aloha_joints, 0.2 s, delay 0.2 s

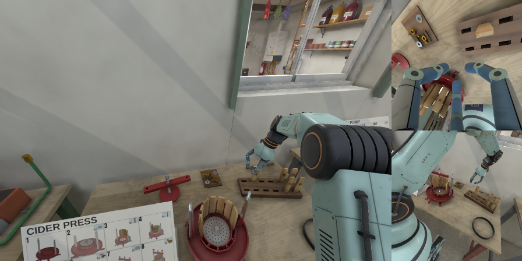R joints 27 28 78 23 72 112, 503 -179 185, 5 30 -95, -84 -50 -20, 32, tips 0 -24 147, 21 12 146, -21 12 146. Torso joints 199. Base. Camera 65 193 693, 85 -16 -50, -18 -98 0
[0.476, 0.487, 1.364, 0.394, 1.249, 1.958, 0.23, 0.000, -0.024, 0.147, 0.021, 0.012, 0.146, -0.021, 0.012, 0.146, 0.199, 0.000, 0.000, 0.000]

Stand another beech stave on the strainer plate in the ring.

[0.527, 0.641, 1.158, 0.397, 1.306, 2.600, 0.23, 0.000, -0.023, 0.147, 0.021, 0.012, 0.146, -0.021, 0.012, 0.146, 0.199, 0.000, 0.000, 0.000]
